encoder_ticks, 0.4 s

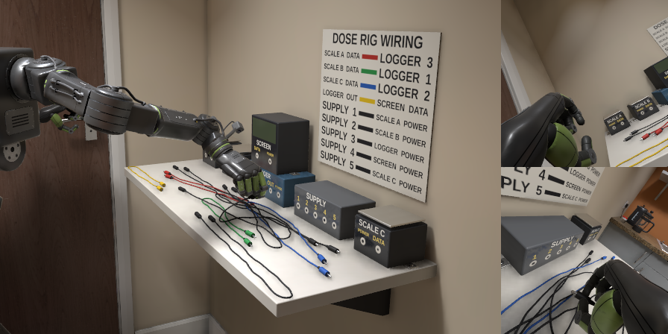R joints 101 125 -116 103 30 -77 113, 117 -748 66, 9 -23 -97, -45 -88 17, 0, tips 18 36 106, 18 56 109, 7 45 63, -10 43 56, -22 42 51. L joints 3 5 -23 125 50 -44 -26, 407 -64 169, 40 -71 -59, -42 43 -80, 9, tips 18 -30 106, 17 -65 108, 6 -43 74, -10 -40 66, -22 -39 60. Torso joints 458. Base. Camera -1178 -1131 504, 93 28 -25, 29 -96 1
3197,3474,727,3215,2394,1175,3334,0,18,36,106,18,56,109,7,45,63,-10,43,56,-22,42,51,2087,2107,1785,3473,2619,1552,1753,9,18,-30,106,17,-65,108,6,-43,74,-10,-40,66,-22,-39,60,458,0,0,2048

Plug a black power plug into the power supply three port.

3283,3340,608,2910,2449,1189,3406,0,21,62,88,25,31,88,7,45,63,-10,44,55,-21,42,51,2087,2108,1787,3474,2620,1550,1754,9,18,-30,106,17,-65,107,6,-43,74,-10,-40,66,-21,-39,59,457,0,0,2048
